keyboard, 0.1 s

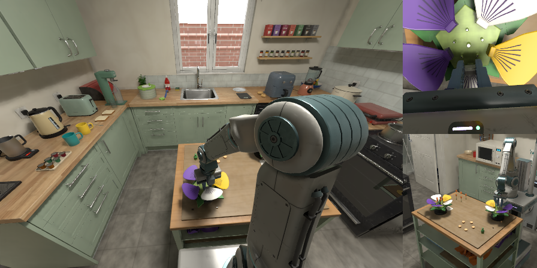R 27 580 374, 0 100 1, 95 0 33, 19. Base. Camera 708, 0 59 81, 100 0 0

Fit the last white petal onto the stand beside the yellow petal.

> f1 q1 x3
